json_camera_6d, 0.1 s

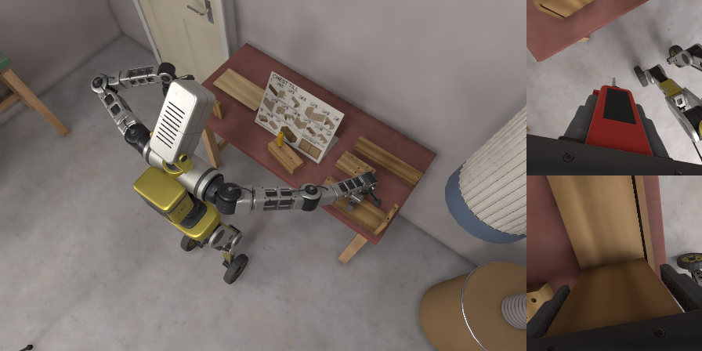R 431 110 1605, 2 43 90, -63 71 -32, 110. L -379 -319 1569, 2 44 90, 19 88 -43, 42. Base. Camera 1580, -2 -43 -90
{"right": {"position": [0.431, 0.110, 1.605], "rotation": [0.777, 0.563, -0.280, -0.629, 0.707, -0.325], "gripper": 0.110}, "left": {"position": [-0.379, -0.319, 1.569], "rotation": [0.981, -0.185, 0.065, 0.195, 0.880, -0.432], "gripper": 0.042}, "base": [0.000, 0.000, 0.000]}

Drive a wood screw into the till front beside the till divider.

{"right": {"position": [0.431, 0.120, 1.619], "rotation": [0.776, 0.564, -0.281, -0.631, 0.698, -0.338], "gripper": 0.110}, "left": {"position": [-0.374, -0.320, 1.567], "rotation": [0.981, -0.183, 0.071, 0.195, 0.881, -0.431], "gripper": 0.032}, "base": [0.000, 0.000, 0.000]}
